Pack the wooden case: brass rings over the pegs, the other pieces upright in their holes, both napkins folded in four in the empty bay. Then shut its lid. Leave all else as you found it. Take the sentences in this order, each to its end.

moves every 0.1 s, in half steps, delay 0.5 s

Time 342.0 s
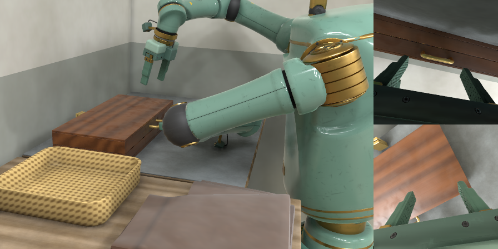C517 R471569576474595514548500588072e535513621 L489589540404513524476500403096e502569469

R407520477503486512500
R417520482503488512500
R427518483503488510497
R444514489501490508500
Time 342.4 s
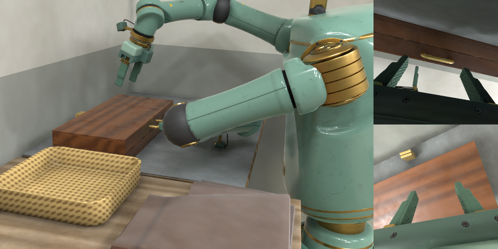C517 R451570568465593515538499593065e525515609 L489589540404513524476500403096e502569469

R461510493501494506500
R479504496
hold
hold
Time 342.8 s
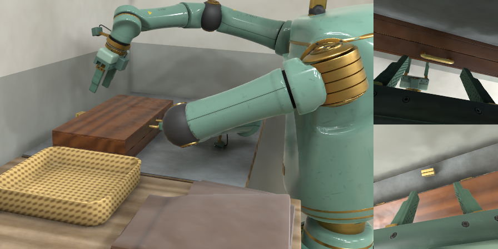C517 R434575564459590513529500596062e517521597 L489589540404513524476500403096e502569469

hold
hold
hold
R498506500
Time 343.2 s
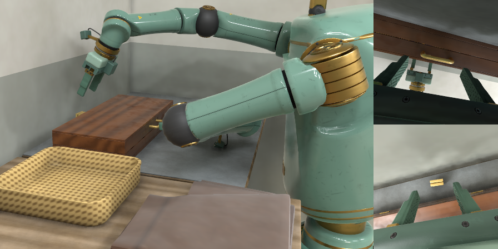C517 R429576563456589512526500596062e515524592 L489589540404513524476500403096e502569469

R494516503500502500497
R488528503500506498500
R486534504500508498497
R486542504500508498500
R486544504500508500500
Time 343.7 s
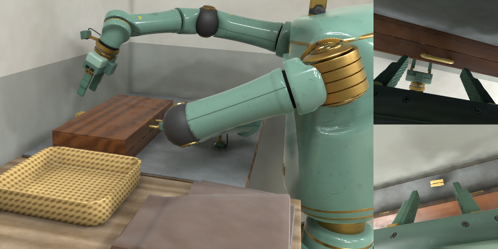C517 R428577563456589512526500596062e515524592 L489589540404513524476500403096e502569469

R490546503
R494544503500502500500
R496540502
R498536500
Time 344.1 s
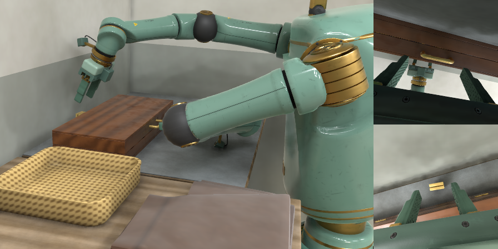C517 R425584564458590514531500595056e514529588 L489589540404513524476500403096e502569469

R500526500
R500518500
R500508500
hold
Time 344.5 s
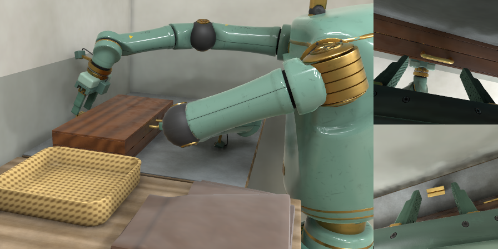C517 R424593565459590515533500594056e513535585 L489589540404513524476500403096e502569469

hold
hold
R502498500500500500494
hold
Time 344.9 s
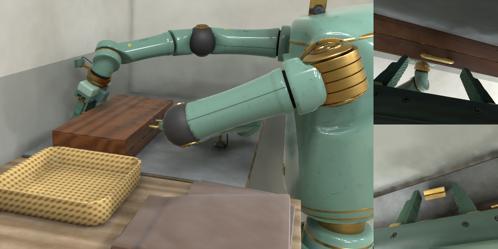C517 R423598565459590515533500594056e512537584 L489589540404513524476500403096e502569469

R502498500500500500494
hold
R500498500500500500494
hold
R502500500500500500494
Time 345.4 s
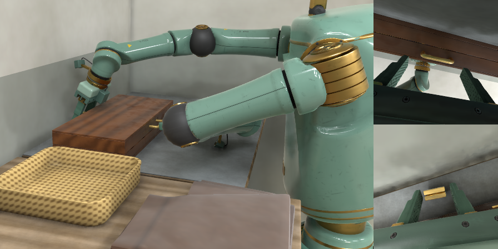C517 R423598565459590515533500594050e513537584 L489589540404513524476500403096e502569469

R502500500
R502500500500500500494
hold
hold
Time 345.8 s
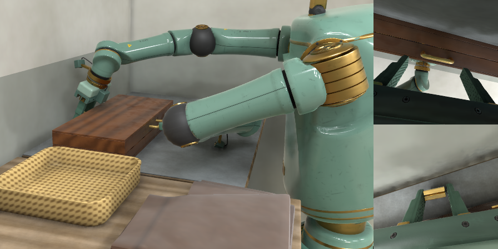C517 R423598565459590515533500594039e512537584 L489589540404513524476500403096e502569469

hold
R502490500
R502480500
R500464500
R502454500
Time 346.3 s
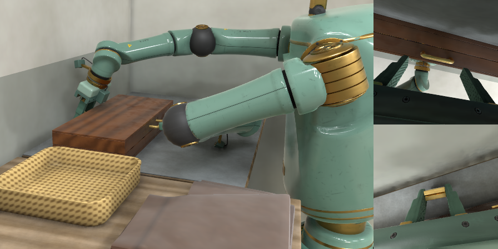C517 R423598565459590514533500594034e513537584 L489589540404513524476500403096e502569469

R502444500
R504434500
R508424501
R515420504
R538440516500498500500
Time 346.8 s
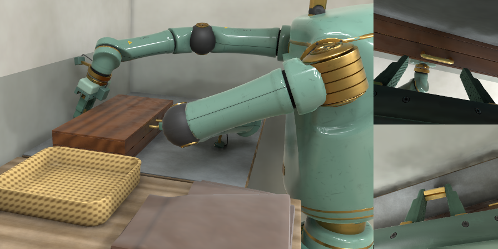C517 R423593565459590514533500594034e513534585 L489589540404513524476500403096e502569469

R564466527500496500500
R581486535500494500500e541480602
R585494534500494498500e546490595
R585498534500494498500e549488585
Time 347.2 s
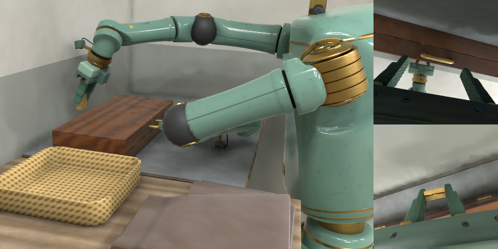C517 R425579565459590514533500594034e514525587 L489589540404513524476500403096e502569469

R583498534500494498500
R583498536500494498500
R583498536500496498500
R583500536500496498500
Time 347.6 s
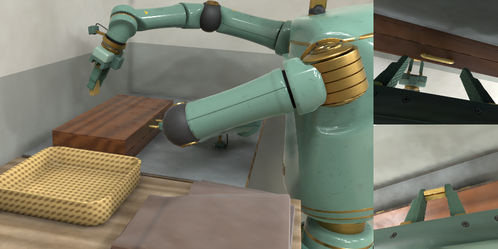C517 R437573570457589513530500595034e522520606 L489589540404513524476500403096e502569469

R583502536500496498500
R583502536
R583504538
R581504538
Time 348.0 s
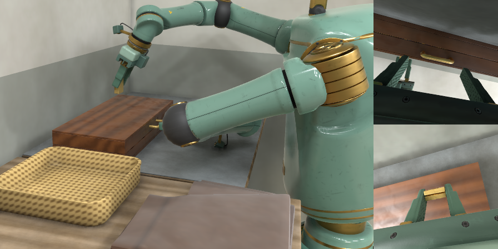C517 R454572577457589512526500597034e533517621 L489589540404513524476500403096e502569469

R579504541
R579506541
R579506539
R573504535
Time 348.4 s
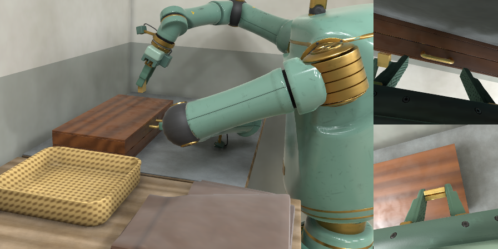C517 R471573585457590511524500597034e547517633 L489589540404513524476500403096e502569469

R562504531
R547504522500500498500
R532502516
R517500508
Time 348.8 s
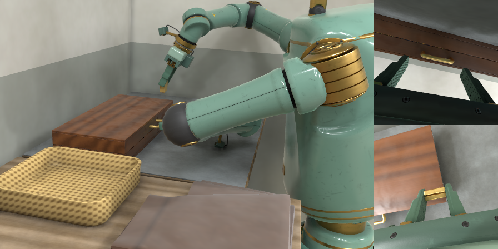C517 R487574593457590511524500597034e562521642 L489589540404513524476500403096e502569469

hold
hold
hold
L498502500
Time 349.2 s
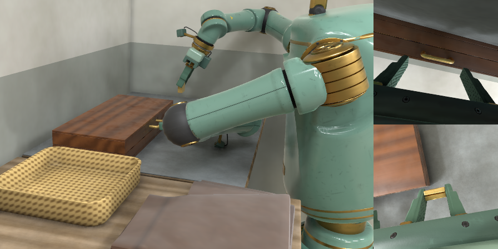C517 R499575599457590511524500597034e573524646 L489589540404513524476500403096e502569469

L494504501500500500496
L488508501
L484510502500500502497
L482510502
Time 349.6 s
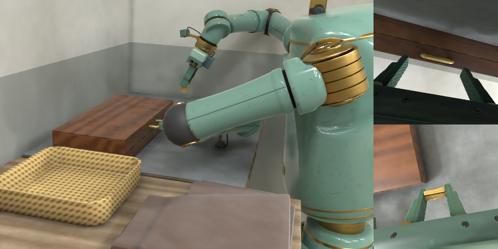C517 R500575600458590511524500597034e574524646 L489589540404513524476500403096e502569469

L482510502500500502497
L482506502
L482502504
L486500504
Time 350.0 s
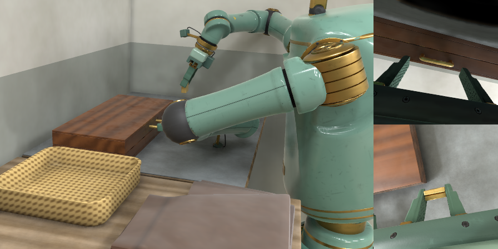C517 R500575600458590511524500597034e574524646 L486590541404513523476500403089e501567469

L492500501
L496500500
L500500500500500500497
L502498500500500500497
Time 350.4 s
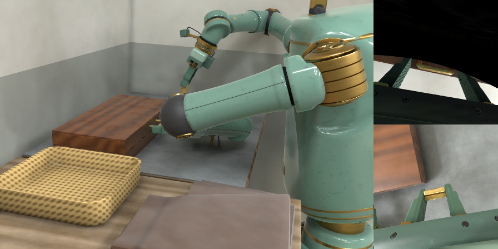C517 R500575600458590511524500597034e574524646 L482592541403512523476500403086e500564470

hold
hold
hold
L500500500500500500493
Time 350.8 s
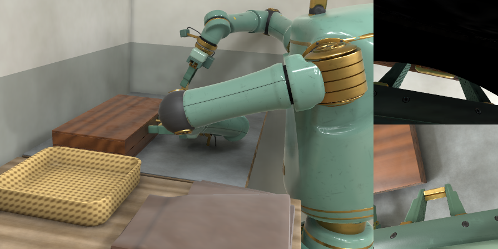C517 R500575600458590511524500597034e574524646 L481592542403512523476500403083e500563470

hold
L502498500500500500493
hold
L500498500500500500493
L500500498
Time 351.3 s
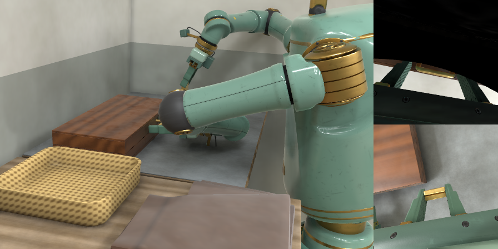C517 R500575600458590511524500597034e574524646 L481592542403512523476500403076e500563470

hold
hold
L500500500500500500493
L500500500500500500504
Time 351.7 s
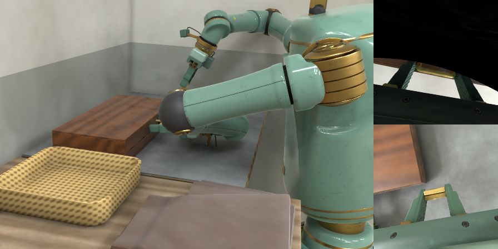C517 R500575600458590511524500597034e574524646 L481592542403512523477500403067e500563470

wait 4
L500494500500502496500
L498486500499502492500
L498476500499502488500
R502498500 L496468500498502484500e485464494
L492462501498502480500e485456492
L490460501496502480500e485456490
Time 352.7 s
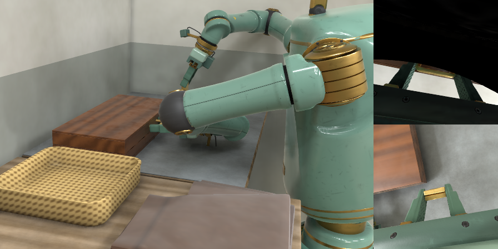C517 R500575600458590511524500597034e574524646 L481592542403512523477500403067e500563470

L488458503496502480500e487454490
L486460504495502478500e487456490
L484460504495502478500e489454489
L484462504495502478500
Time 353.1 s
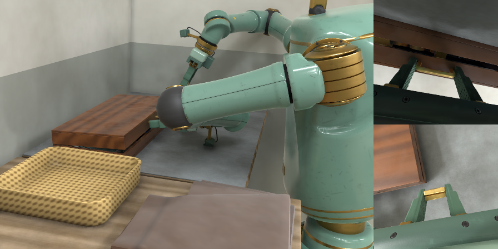C517 R500575600458590511524500597034e574525646 L481588542405522523477500403067e497557469

L484468502498502482500
L488476501499500488500
L492486501
L496494500502500498500
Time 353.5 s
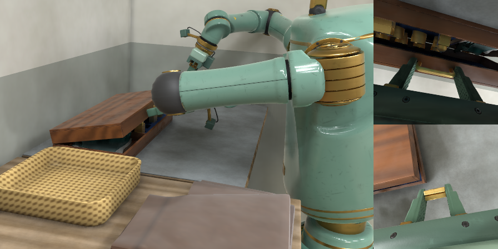C517 R500575600458590511524500597034e574525646 L479580542410538521477499403067e495549467

hold
hold
L496492500502502496500
L492484501499502492500
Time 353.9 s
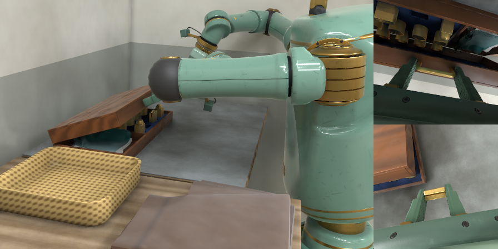C517 R500575600458590511524500597034e574525646 L477574543415548520477499403067e494544466

L488476503498502486500
L484470504498500482500
L478466505496500480500
L476466505495500478500
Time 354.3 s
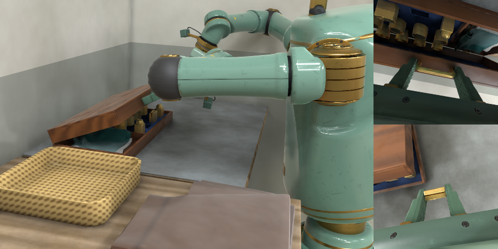C517 R500575600458590511524500597034e574525646 L477574543415549520477499403067e494543466

L472464505495500476500
L472466505495500474500
L470468506497502476500
L470470506497500476500
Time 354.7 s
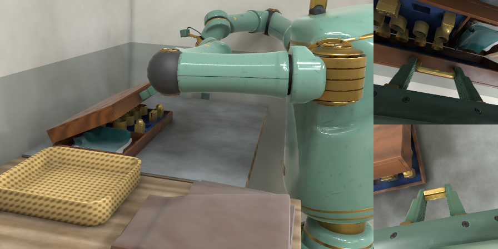C517 R500575600458590511524500597034e574525646 L474569543421558519477500403067e493539465

L468470506497500476500
L466472506495500476500
L466474506495500476500
L465476506495500476500
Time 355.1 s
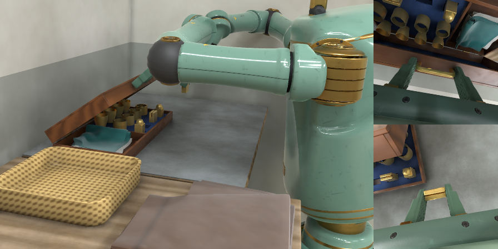C517 R500575600458590511524500597034e574525646 L469562545432572516476499403067e494534466

L463478507495500476500
L465482506495500476500
L470486506498500480500
L478492503498498486500
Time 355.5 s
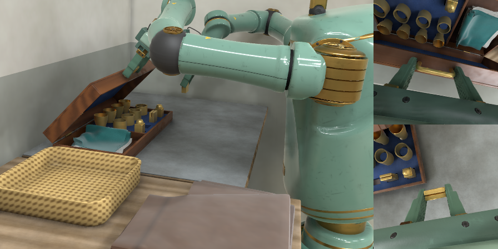C517 R500575600458590511524500597034e574525646 L462556546446583513476499403067e495529470

hold
hold
L498502498
hold
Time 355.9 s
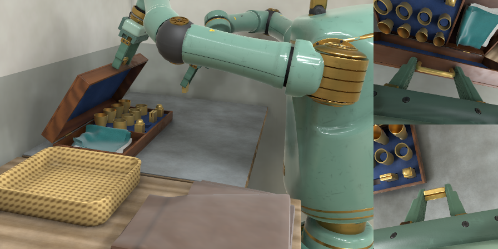C517 R500575600458590511524500597034e574525646 L455551548461592509475499403067e498525479

hold
R497500492
R494500485
R489500475
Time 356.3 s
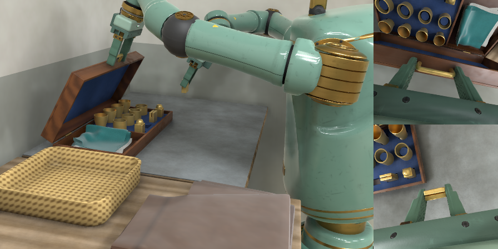C517 R500575600458590511524500597034e574525646 L453550549465593508476500403067e499524482

R486500465
R483502458
R482504450
R477504442
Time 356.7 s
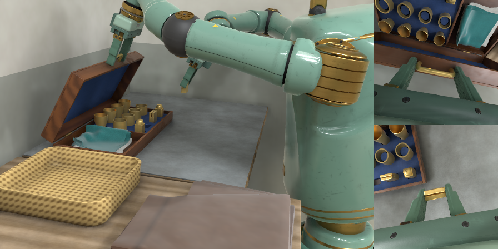C517 R500575599458590511524500597034e573524646 L453550549465593508476500403067e499524482

R474504435
R471504431
R471504431
R471504431e434486452
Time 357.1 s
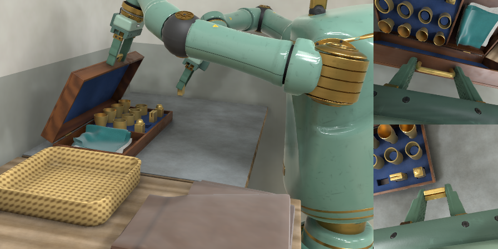C517 R496576590458590511524499597034e563521642 L453550549465593508476500403067e499524482

R472506433e437490449
R466508436e441494449
R461510440
R455514445
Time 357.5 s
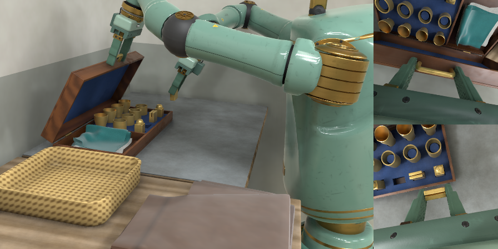C517 R491577577458590511524499597034e548518634 L453550549465593508476500403067e499524482

R452520453
R460530469
R472536483
R485534494
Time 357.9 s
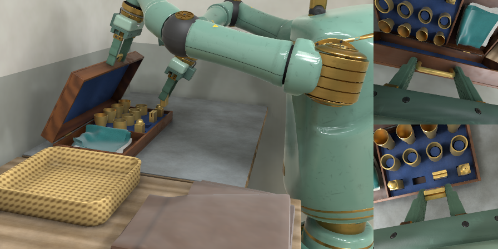C517 R483579563458590511524500597034e535517623 L453550549465593508476500403067e499524482

R492528499
hold
R500504500
hold
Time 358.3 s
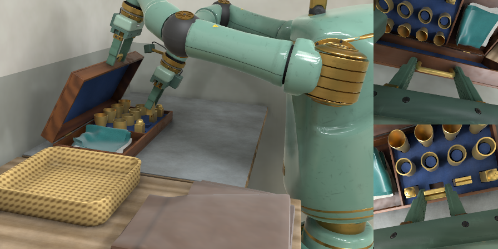C517 R475585556458590511524500597034e527520615 L453550549465593508476500403067e499524482

hold
R502500500
R502504500
R502508502
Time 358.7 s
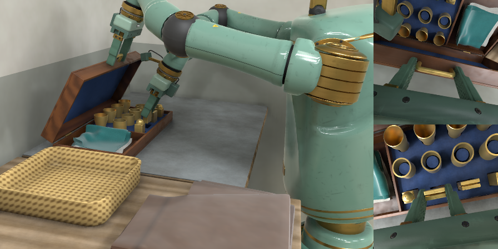C517 R474589556458590510524500597034e526523614 L453550549465593508476500403067e499524482

R502508502
R502508502
R502508502
R500508500
R500508500
R502508500
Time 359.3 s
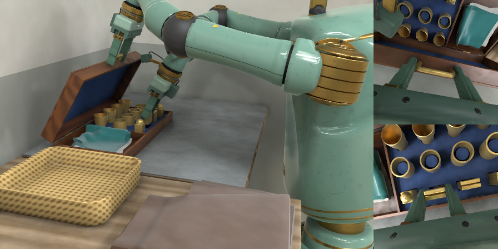C517 R474590556458590510524500597034e526524615 L453550549465593508476500403067e499524482

R502508500
R502510500
R500498500 L500500500500500500500
hold
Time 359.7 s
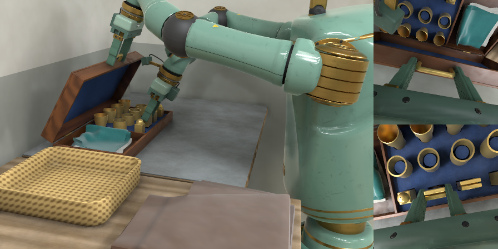C517 R474592557458590510524500597034e526525615 L453550549465593508476500403067e499524482

hold
hold
hold
hold
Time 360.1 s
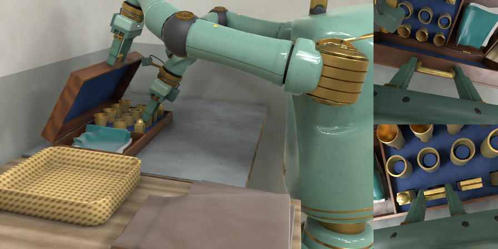C517 R474592557457590511524500597034e526525615 L453550549465593508476500403067e499524482

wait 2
R500500500
hold
R500504500
R500506500
R502508500
R502508500
R502508500
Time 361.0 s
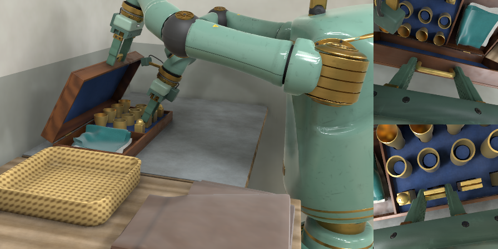C517 R474592557458590510524500597034e526525615 L453550549465593508476500403067e499524482

R502506500
R502506500
R502506500
R502506500
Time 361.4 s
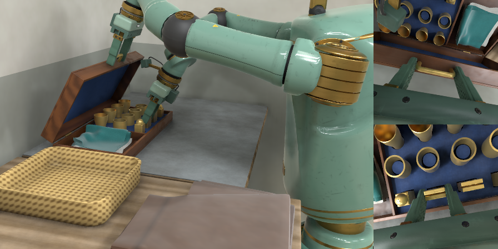C517 R474594557457590511524500597034e526526615 L453550549465593508476500403067e499524482

R502506498
hold
R502498500
hold
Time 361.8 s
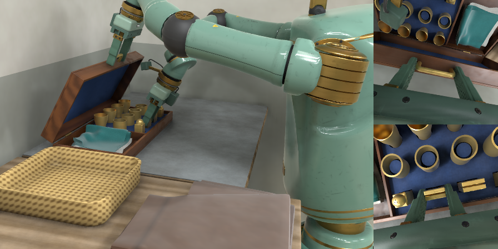C517 R474596557457590511524500597034e526527615 L453550549465593508476500403067e499524482

hold
hold
hold
hold
R502500498500500500510
